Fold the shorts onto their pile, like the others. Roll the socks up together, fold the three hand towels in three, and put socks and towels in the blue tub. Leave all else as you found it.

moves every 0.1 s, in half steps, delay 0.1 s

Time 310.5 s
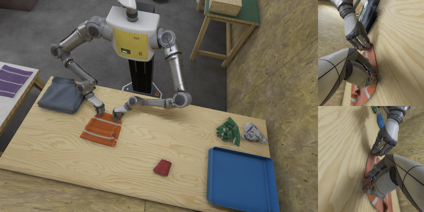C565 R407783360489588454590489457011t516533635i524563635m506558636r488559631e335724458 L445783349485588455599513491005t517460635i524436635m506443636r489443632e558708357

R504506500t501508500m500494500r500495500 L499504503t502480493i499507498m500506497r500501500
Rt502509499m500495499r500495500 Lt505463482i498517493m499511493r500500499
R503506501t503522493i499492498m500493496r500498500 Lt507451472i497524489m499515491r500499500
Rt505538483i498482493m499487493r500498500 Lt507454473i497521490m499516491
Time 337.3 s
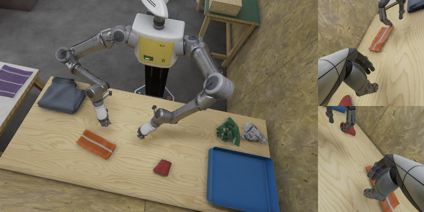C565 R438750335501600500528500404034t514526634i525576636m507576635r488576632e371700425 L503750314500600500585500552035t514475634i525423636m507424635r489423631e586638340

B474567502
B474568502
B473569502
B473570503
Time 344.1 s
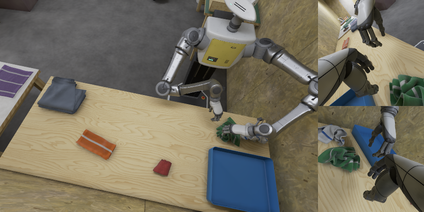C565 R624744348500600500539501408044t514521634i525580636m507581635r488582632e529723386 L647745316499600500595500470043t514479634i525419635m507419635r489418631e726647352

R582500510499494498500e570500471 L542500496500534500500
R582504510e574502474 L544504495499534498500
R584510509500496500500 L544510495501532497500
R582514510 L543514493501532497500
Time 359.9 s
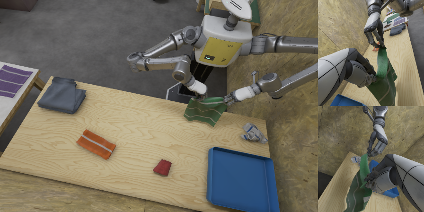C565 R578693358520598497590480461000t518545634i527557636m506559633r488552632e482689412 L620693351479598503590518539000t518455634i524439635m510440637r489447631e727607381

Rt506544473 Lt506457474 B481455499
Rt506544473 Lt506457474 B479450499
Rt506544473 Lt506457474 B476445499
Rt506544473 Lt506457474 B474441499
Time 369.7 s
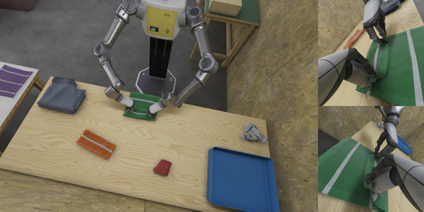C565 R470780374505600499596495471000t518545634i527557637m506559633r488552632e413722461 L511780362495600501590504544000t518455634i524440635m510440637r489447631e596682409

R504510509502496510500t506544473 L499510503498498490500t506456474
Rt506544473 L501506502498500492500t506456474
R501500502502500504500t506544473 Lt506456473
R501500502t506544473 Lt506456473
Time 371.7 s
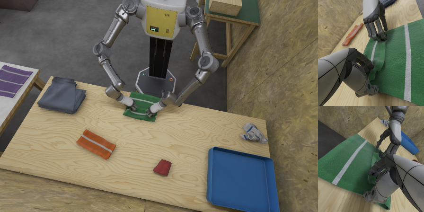C565 R466782376500600500596500473047t514520634i525582635m506584635r489582631e412721461 L514782364499600500590501544048t514480634i525414635m506418636r488418631e596679409

R495498504m500498500 L506500504t500501500i500502500m500500499r500499500
R495498504 L506498504i500502500m500499500r500499500
R495498504 L507498506m500497501
R495498504 L507498506
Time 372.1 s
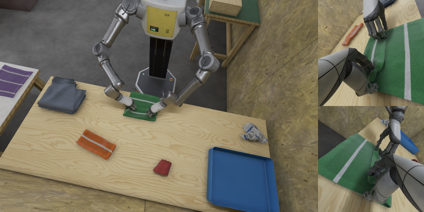C565 R465782376500600500596500473046t514520634i525582635m506582635r489582631e411721462 L515782364499600500590501544043t514477634i525417635m506419635r488418631e597679409

R497498504i499499500m500499500
hold
Li500502501m500501500
hold
Rm500498500 Li500502500
Ri501501500m500499500 Li500502500
R501488502t499496500i500504500m500503500r500504500 L501490502t499503500i500498499m500497499r500496500
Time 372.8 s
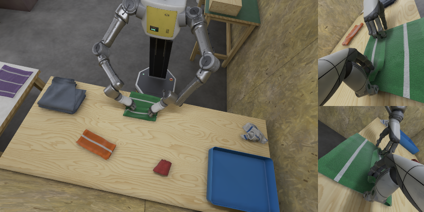C565 R464782376500600500596500473046t514520634i525581635m506582636r489582631e411721462 L516782365499600500590501544046t514480634i525418636m506418636r488418631e598678409

R501474502t499493500i500507500m500507499r500507500 L501474502t499507500i500494500m500493500r500493500
R501460502498502501500m500507499 L502458504498498501500i500492500m500493500r500493500
R500452504496508500500m500504500 L502452504496496502500i500495500
R499460507492516497500 L502460508493492503500m500499500
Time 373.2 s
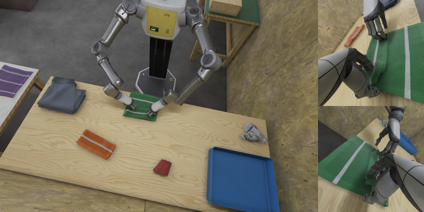C565 R464776376500600499596500471058t513514634i525588635m507588635r489589631e409719462 L516776365499600499589501545058t513486634i525412636m507412635r488412631e599674409

R499478512489524494500 L503476512488488503500
R499488516486530493500 L504488518486486504500
R501492522486530493500 L506490522487484506500e488470499
R501490526487530495500 L506488528487484506500e484470499
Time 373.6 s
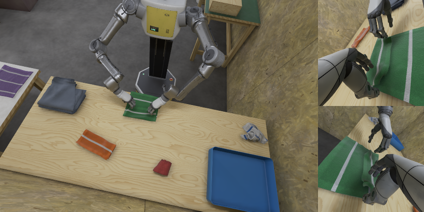C565 R464771379503599489588492452059t512513634i525588635m507589635r489589631e402723473 L517772367496599489584509554059t512487634i525411636m507411635r488411631e598663409

R503490530485530496500 L508488532487484506500e491480500
R501490535484528494500 L513492536487486506500e503494501
R503490539484528494500 L513490538486486504500e510500502
R504492540485530496500 L513492542486484504500e514512502
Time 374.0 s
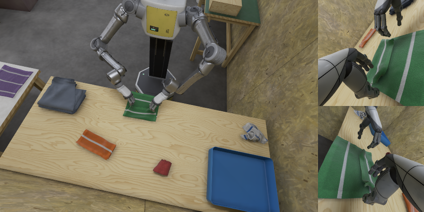C565 R464769384503598479577484438059t512513634i525588635m507589635r489589631e400730483 L518770373493598480577518561059t512487634i525411636m507411635r488411631e598659409

R503494543487530495500 L515492546487484506500e524526504
R503492545487530495500 L516492548486484507500e529534504
R502492547485530496500 L515492550485486505500e533540504
R503494549485530496500 L516490552485486505500e531548505
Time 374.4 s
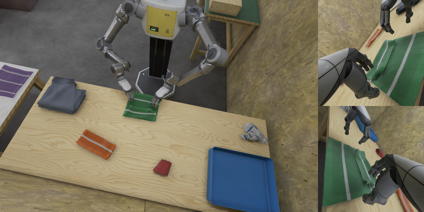C565 R464767392501595469560474425059t512513634i525588635m507589635r489589631e404742498 L521768382492595470569527567059t512487634i525411636m507411635r488411631e603663410

R502494552485530496500 L515492555487484506500e536558510
R502492552485530496500 L515492555487484506500e532564512
R503494554485530496500 L516492557486486507500e528568513
R504494547488526497500 L514492549487488506500e519560513
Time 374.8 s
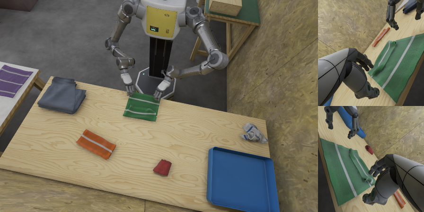C565 R464765402497591458542463417059t512513634i525588635m507589635r489589631e415755516 L524765393493591460560536572059t512487634i525411636m507411635r488411631e610674412

R502498537490520498500 L512496539491490504500e506546508
R501498522496512500500 L507496523495494503500
hold
hold
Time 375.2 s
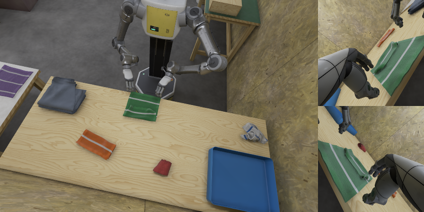C565 R465764409493588454530458415059t512513634i525588635m507589635r489589631e427762528 L527765400493589454554542573059t512487634i525411636m507411635r488411631e613683414

R501500502500500500500 L498500501
hold
Re477488493
Re443472483
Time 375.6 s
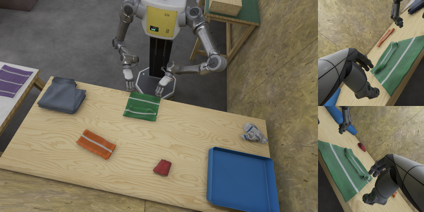C565 R465765409493588454530458415059t512513634i525588635m507589635r489589631e426761527 L527765399493589454554542573059t512487634i525411636m507411635r488411631e613683414

Re425462476
Re422456470
Re426452469
R502502504497500499500t500503500i500497500m500497500r500497500e447462476 L500500504496498502500t500497500i500503500m500503500r500503500
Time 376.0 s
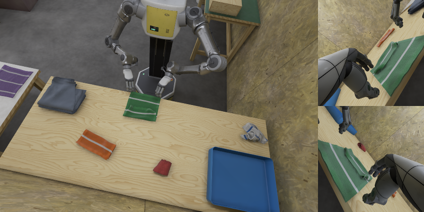C565 R465765409493588454530458414059t512513634i525588635m507589635r489589631e414755524 L526765399493589454554542573059t512487634i525411636m507411635r488411631e613683414

R507506506492504497500t501507500m500498500e490494502 L498506505493496503500t500493500m500502500
R513514509487508495500t500501500i500499500m500499500r500499500 L495516509488494508500t500499500i500501500m500501500r500501500
R520522515480512494500t500501500i501500500m500499500r500499500 L494522511481492511500t500498500i500501500m500501500r500501500
R521528517475516494500t500499500 L492528515477490513500t500501500
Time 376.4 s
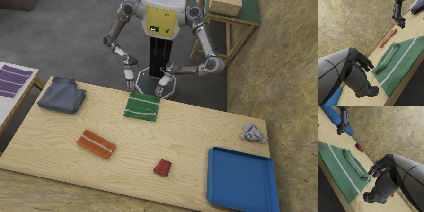C565 R466767410493585448525451417054t513517634i525586635m506587635r489587631e411753524 L525767400491585448550549572054t513483634i525413636m506413635r488413631e611688414

R521528517472516493500i500499500 L491530513476488516500e485592525
R518528514471516494500 L492530511476488516500e495598536
R514528511471518494500e648536576 L494530510476488516500e501596544
R511532510473516495500e646524562 L496530511478490515500e498586543
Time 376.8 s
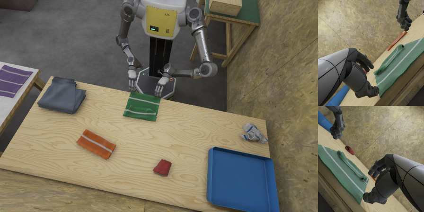C565 R470773412489572431511432427053t513516634i525585635m506586635r489586631e442765545 L523774402487572432536567565053t513484634i525414636m506414635r488414631e608712421

R509538509479512497500e607510540 L499534507481492511500e494570538
R505548506488508497500e533502513 L499540503485494509500e496560537
R501554502494504496500 L496546502e498550534
R497548499 L498546501
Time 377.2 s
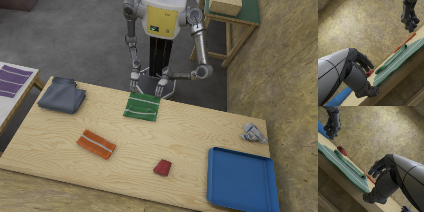C565 R472780413485565425505425434053t513516634i525585635m506586635r489586631e455766550 L523781402486564424528576559053t513484634i525414636m506414635r488414631e608723428

R496536497 L499536498
R499524498 L502524499
hold
hold
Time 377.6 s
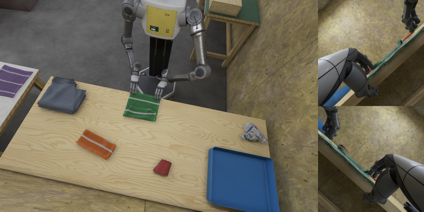C565 R471788412486564425505424435053t513516634i525585635m506586635r489586631e446765547 L523788402486564424529576559053t513484634i525414636m506414635r488414631e607729431

hold
R499500503
hold
hold
R501500502 L498502501
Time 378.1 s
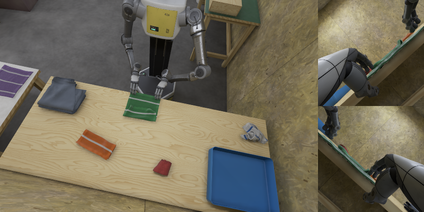C565 R471788412486564425505424435053t513516634i525585635m506586635r489586631e445765547 L523788402486564425529576559053t513484634i525414636m506414635r488414631e607729432

R501504502 L498506501
R501508502499500503500 L501510502
R501510502 L502510504
R500508504 L501508506
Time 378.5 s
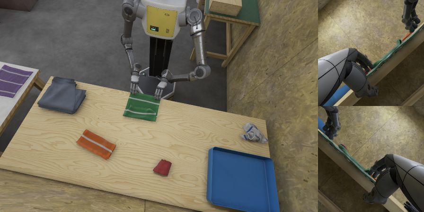C565 R472789412485564425505424435053t513516634i525585635m506586635r489586631e445765546 L523789402486564424529576559053t513484634i525414636m506414635r488414631e607729432

R500504509 L501504511
R501500513 L502500514
R502500514 L503500516
R502500514 L503500516i500502500
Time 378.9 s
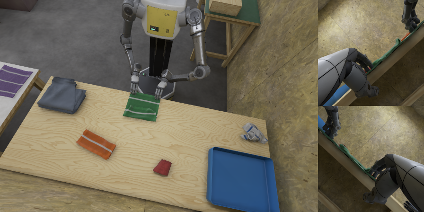C565 R472790414485564424506424435054t513516634i525586635m506586635r489586631e443765547 L523790403486564424529576559054t513484634i525413636m506414635r488414631e607731433

R502500514 L502500514
R501498513 L501500513e496498497
R502498510 L501498511i500503500e496498495
Le499500498
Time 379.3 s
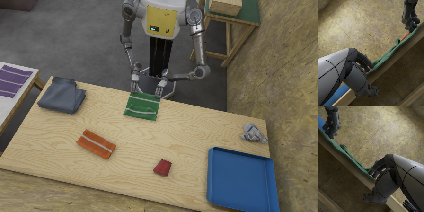C565 R472790416485564425506424435054t513516634i525586635m506586635r489586631e443764549 L524791406486564424529576559054t513484634i525413636m506414635r488414631e607731434

Li500503499
L501500502
hold
Ri500498500 Li500503500
Rt500502500i500497500m500497500r500497500 L501498502t500498500m500503500r500503500
R500496500t501505500i500495500m500495500r500495500 L501496502501502497500t501495500i500505500m500505500r500505500
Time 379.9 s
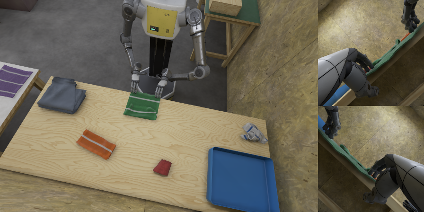C565 R472790417485564425506424435053t513516634i525586635m506586635r489586631e443764549 L524790407486564424529576559053t513484634i525414635m506414635r488414631e607732434

R499494498502500499500i500495500m500495500r500495500 L500494500i500505500m500505500r500505500
R499494498t501504500i500495500m500495500r500495500 L499494498t501496500i500505500m500505500r500505500
R501494497t501504500i500495500m500495500r500495500 L499492498t501496500i500505500m500505500r500505500
R501494497i500495500m500495500r500495500 L499492498t501496500i500505500m500505500r500505500
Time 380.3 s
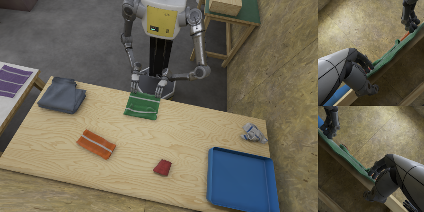C565 R472789416485565425505425434043t514521634i525581636m506580635r489580631e444765550 L524790407486564425530575559044t514479634i525417635m506420636r489420631e607731433

R501492497t501504500i500495500m500495500r500495500 L498494496t501496500i500505500m500506500r500505500
R501492497t501504500i500494500m500495500r500495500 L498494496t501496500i500505500m500506500r500505500
R501494497t501504500i500494500m500495500r500495500 L499492498t501496500i500505500m500506500r500505500
R501494497t501504500i500494500m500494500r500495500 L499492498t501496500i500505500m500506500r500505500
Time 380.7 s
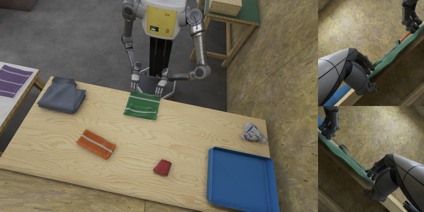C565 R472788415485565425505425434033t515526634i525575636m506574636r489574631e446765549 L523788406486564425530575559033t515474634i525423635m506426636r489426631e607730433

R501492497t501504500i500494500m500494500r500495500 L498494496t501496500i500505500m500506499r500505500
R499492498t501504500i500493499m500494499r500495500 L496494497t501496500i500505500m500506499r500505500
R499494498t501504500i500493499m500494499r500495500 L497494499t501496500i500505500m500506499r500505500
R501494497t501504500i500494500m500494500r500495500 L499494498t501496500i500505500m500505500r500505500
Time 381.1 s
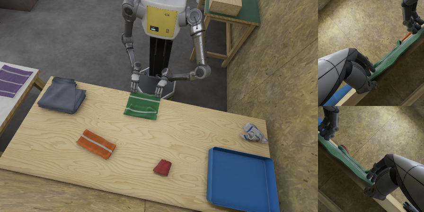C565 R472787414485565425505425434021t515531634i525569636m506567635r489567631e447765549 L523787405486564425530575559022t515469634i525429635m507432635r489433631e607729432

R501494497t501504500i500495500r500495500 L499494498t501496500i500505500m500505500r500505500
R501494497t501504500i500495500m500495500r500495500 L499492498t501496500i500506500m500505500r500505500
R501494497t501504501i500494500m500494500r500495500 L499494498t501496500i500506500m500506500r500505500
R501494497t501504501i500494500m500494500r500495500 L498494496t501496500i500506500m500506500r500505500
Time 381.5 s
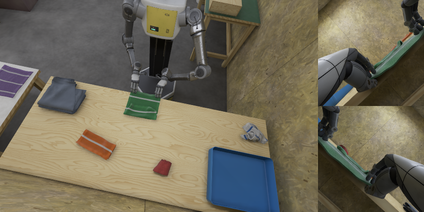C565 R472786413485565425505425434011t516535634i525563636m506562636r489561631e448766549 L522786404486564425530575559011t516464634i525435636m507438636r489439631e607729432

R501494497t501505500i500494500m500494500r500495500 L496494497t501496500i500506499m500506499r500505500
Rt501507499i500493499m500494499r500495500 Lt501496500i500507499m500506499r500505500
R500498500t501507499i500493499m500493499r500495500 L500498500t501495500i499506500m500507499r500505500
Rt501507499i499493498r500495500 L500498500t501495500i499506500r500505500
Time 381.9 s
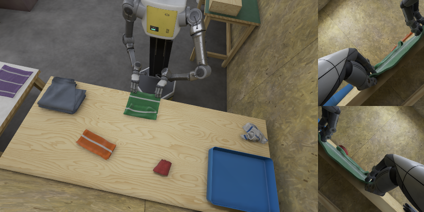C565 R473785413485565425505425434003t516538635i526558636m507557637r489555632e449766548 L522785403486564425530575559004t517461635i526441636m507442636r489445631e607728431

R500500500t502517494i497490496m499493496r500497500 Li499507499m500502499
Rt504534485i494480491m499487493 Lt501491498m499506498
Rt507548473i492473486m498483490 Lt503473489i496516493m499512494
Rt507547473m498482490 Lt506458478i494524488m498517491
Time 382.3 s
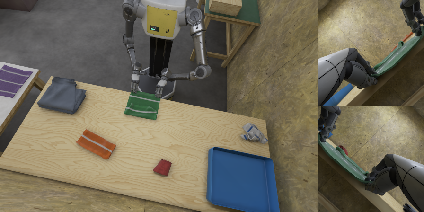C565 R473785413485564425505425434000t517540635i526555636m508557637r489551632e449766548 L522785403486564425530575559001t517461635i526444636m507443637r489449631e607728431

Rt507547473 Lt507453472i493528485m498519489
Rt507546473 Lt507454473m497519490
R499502503500500500500t507546473 Lt507455473
Rt507546473i492473486 Lt506455474
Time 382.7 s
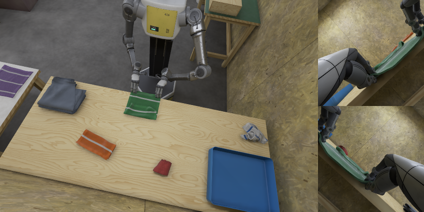C565 R473785413486564425505425434000t517541635i526555636m508557637r489551632e449766548 L522785403486564425530575559000t517457634i525444636m506443637r489449631e607728431

R498502501t507546473 Lt506456474
R498498501502500499500t507546473 L501498502502500499500t506456474
R497486499506500499500t507547473m497481490 L501488502506500499500t506456474e503486492
R496470497508500498500t507547473e556504507 L499474498511498499500t506456474e507476486
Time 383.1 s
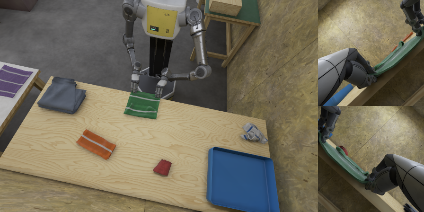C565 R473784412486565425505425434000t517541635i525554636m508557637r489551632e449766548 L522784403486565425530575559000t517457634i525444636m505445637r489449631e608728431

R497456493512502497500t507547473e544506495 L498460492515498499500t506456474e513466481
R497450488516502497500t507546473e491506471 L497452488517500499500t506456474e518460478
R497452479521500497500t507546473e440502442 L496450478520500495500t506456474e518450476
R495454471523500498500t507546473 L493450470522500494500t506456474e516444473
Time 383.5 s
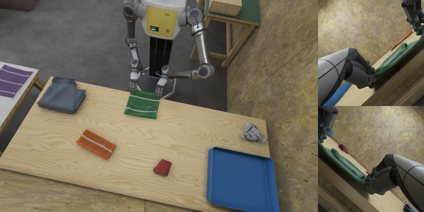C565 R472776410488573432503432427000t517541635i525554636m506555637r489551632e455767547 L522776401487573433530567568000t517457634i526444636m505445637r489449631e610721427

R494456463525500497500t507546473 L491452462522500496500t506457474e513440472
R494456459526500494500t507546473 L493456457524500495500t506457474e512438474
R491462453529500495500t507546473 L491460453527500496500t506457474e508436474
R490468450531500494500t507546473 L490466450531500494500t506457474e506434475
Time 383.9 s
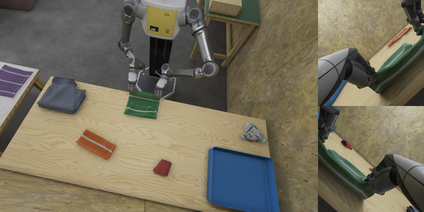C565 R471767402490584447501446416000t517541635i525554636m506555637r489551632e441766529 L520768393490584447533553578000t517456634i526444636m505446637r489449631e613709422

R491472447532500494500t507546473 L490472445532500494500t506457474e502434477
R489476443532500494500t507546473 L489476443532500494500t506457474e496434478
R489482443533500495500t507546473 L491482443532500494500t506457474e490436478
R488488442535500495500t507546473 L489488443532500494500t506457474e481438478
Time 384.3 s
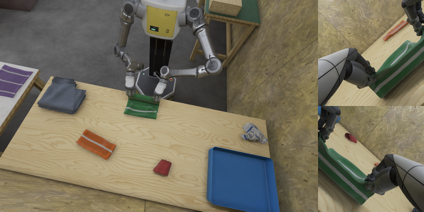C565 R468763391494594468500468405000t517541635i525554636m506555637r489551632e435761505 L518763382494595469535531589000t517456634i526444636m505446636r489449631e614695417

R488494442534500493500t507546473 L489496443532500494500t506457475
R488502442534500493500t507546473 L488504442534500493500t506457475
R489510443534502493500t507546473 L489510443534500493500t506457475
R491514447535502495500t507546473 L491514447534500493500t506457475
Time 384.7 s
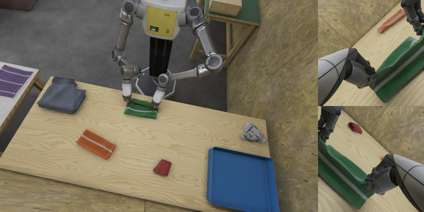C565 R466764379499600493499493400000t517542635i525554636m506555636r489551632e434753483 L516764370499600494536506593000t517456634i526444636m505446636r489449631e609683412

R490518450533500495500t507546473 L492518451532500494500t506457475e440466482
R489522454532500494500t507546473 L491522453532498494500t506457475
R491528458532500494500t507546474 L493528457534498493500t506457475
R493534461532500494500t507545473 L493534461532500494500t506457475
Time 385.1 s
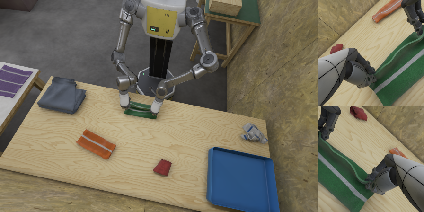C565 R464769369504598519499519402000t517542635i525554636m506555636r489551632e437743466 L514769360504598519535481592000t518456634i526444636m505446636r489449631e597676409

R493532470526500494500t507545473 L494532472526500494500t506457475
R496524482518500496500t507545473 L497524484520500495500t506457475
R499512494508500498500t507545474 L500512496510500498500t506457475e462516498
Rt507545474 Lt506458474
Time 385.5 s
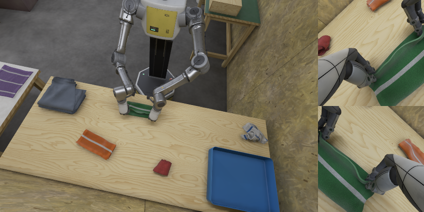C565 R463775364507593537501537407000t517542634i525554636m506555636r489551632e442734455 L513775355507593537534463586000t518456634i526444636m505446636r489449631e583679407

Rt507545474 Lt506458474
Rt507545474 Lt506458474
Rt507545474 Lt506458475
Rt507545474 Lt506458475
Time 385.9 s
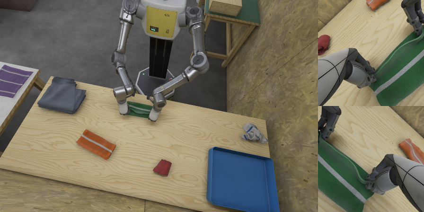C565 R463775364507593537501537407000t517542635i525554636m506555636r489551632e442733454 L513775355507593537534463586000t518456634i526444636m505446636r489449631e582678407

Rt506545474 Lt506458475
R500498500t505538480i494479490m499489493r500504500 L499498503t504465481i494522489m500510493r500496500
R499498498503502501500t501513493i499500498m500504497r500509500 L499498498503500501500t500489494i498501498m501495498r500488501
R499498494t498489499i500516500m501517499r500519500 L498498492t497514500i500485499m502481499r500477500
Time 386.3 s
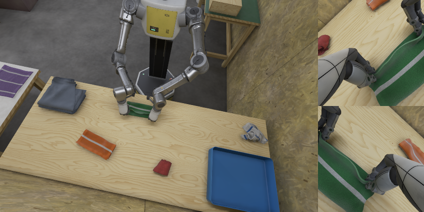C565 R463775364507593537501537407000t517542634i526555636m505555636r489553631e442733454 L513775355507593537534463586000t518455634i526443636m504446636r489447631e582678407

R497500488504500500500t497482500i501520499m501522500r500521500 L497500488504500498500t497520501i499481501m502482500r500481501
R497500488t496478501i499520498m501519500 L498500490504498498500t496524501i499481498m502480500r500490499
R498498492502502499500t498488501i499510500m500508500r500508500 L499498494t498512500i499491499m500491500r500494499
Rt499497500i499503500m500501500 L499498498t499503500i500498499m500497500
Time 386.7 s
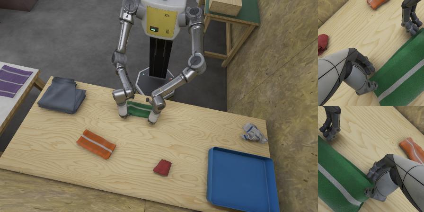C565 R463776361507592540500540408035t514525634i526576635m507577635r489575631e443730451 L512776352507591540533460585035t514475634i525423636m507424635r489427632e579680407

R501498502500500500500
Ri500499500 Li500501500
Ri500499500 Lt500499500i500501500
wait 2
R499496487496500502500 L500496487496502500500
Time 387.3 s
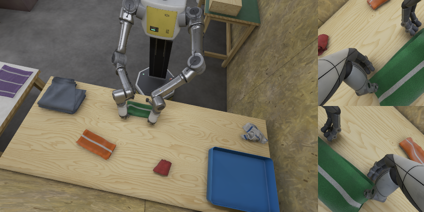C565 R463776361508591540500540408035t514525634i525576635m507577635r489576631e444729450 L512776351507591540533460585035t514475634i525424635m506424635r489423631e578681407

R497494475492498502500 L498494472492502502500
R495488471483494501500 L495490471485506505500
R495480476476488500500 L495482476479512508500
R496466486473484499500 L498464486476516509500
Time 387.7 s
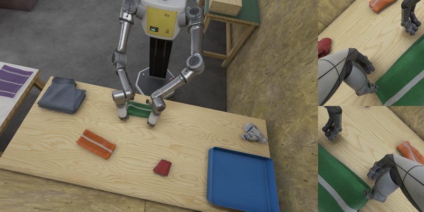C565 R462774355506594532502532405035t514525634i525576635m507577635r489576631e443728450 L511775345507594532537468587035t514475634i525424635m506424635r489423631e578681408

R499452498473482499500 L501450497474518510500e543468497
R500446513476478500500 L506444513478522510500e550460499
R499442525480476500500 L511442524482526509500
R496444537485476501500 L519444535487524506500
